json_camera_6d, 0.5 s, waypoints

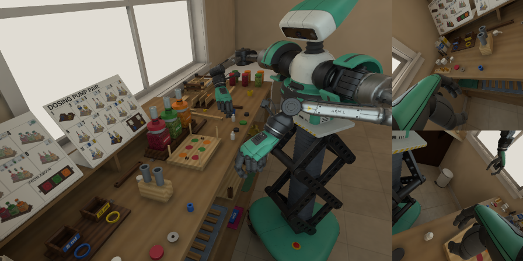R 158 -87 1182, 8 87 49, 20 47 -86, 34, tips 14 22 125, 23 71 126, 6 71 125, -10 40 66, -22 39 60. L 169 122 705, 11 86 49, 96 -22 18, 38, tips 15 -20 125, 24 -73 125, 7 -73 126, -10 -40 66, -21 -39 60. Base. Camera 670, -10 -87 -48
{"right": {"position": [0.158, -0.087, 1.182], "rotation": [0.977, -0.163, 0.136, 0.198, 0.467, -0.862], "gripper": 0.034, "thumb": [0.014, 0.022, 0.125], "index": [0.023, 0.071, 0.126], "middle": [0.006, 0.071, 0.125], "ring": [-0.010, 0.040, 0.066], "little": [-0.022, 0.039, 0.060]}, "left": {"position": [0.169, 0.122, 0.705], "rotation": [-0.268, -0.449, 0.852, 0.957, -0.224, 0.183], "gripper": 0.038, "thumb": [0.015, -0.020, 0.125], "index": [0.024, -0.073, 0.125], "middle": [0.007, -0.073, 0.126], "ring": [-0.010, -0.040, 0.066], "little": [-0.021, -0.039, 0.060]}, "base": [0.000, 0.000, 0.000]}

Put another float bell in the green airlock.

{"right": {"position": [0.190, -0.032, 1.218], "rotation": [0.960, -0.205, 0.192, 0.267, 0.454, -0.850], "gripper": 0.034, "thumb": [0.014, 0.022, 0.125], "index": [0.023, 0.071, 0.126], "middle": [0.006, 0.072, 0.125], "ring": [-0.010, 0.040, 0.066], "little": [-0.021, 0.039, 0.060]}, "left": {"position": [0.169, 0.122, 0.705], "rotation": [-0.268, -0.449, 0.853, 0.957, -0.224, 0.183], "gripper": 0.038, "thumb": [0.015, -0.020, 0.125], "index": [0.024, -0.074, 0.126], "middle": [0.007, -0.073, 0.125], "ring": [-0.010, -0.040, 0.066], "little": [-0.021, -0.039, 0.060]}, "base": [0.000, 0.000, 0.000]}
